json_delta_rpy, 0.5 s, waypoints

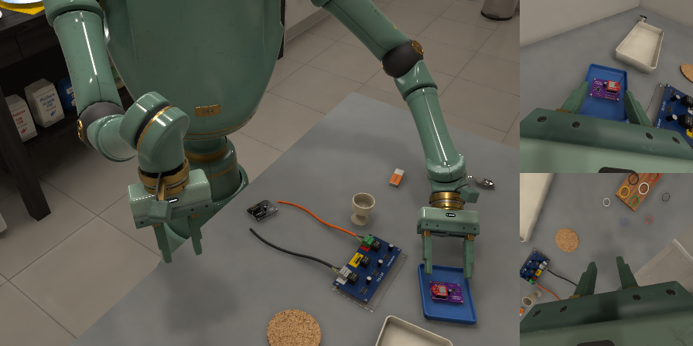R 572 -103 229, 18 5 -98, 9 -100 -3, 36. L 583 400 40, 81 -31 -49, -37 -93 -2, 64. Base. Camera 1061 -100 798, -73 18 -66, 23 97 1

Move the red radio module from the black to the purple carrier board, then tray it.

{"right": {"position": {"x": 0.0, "y": -0.1, "z": 0.0}}, "left": {"position": {"x": -32.9, "y": 11.6, "z": 63.0}, "rotation": {"roll": 0.0, "pitch": 0.0, "yaw": -0.5}, "grip": 0.77}, "base": {"forward": 0.1, "left": -0.1, "turn_left": 0.0}}
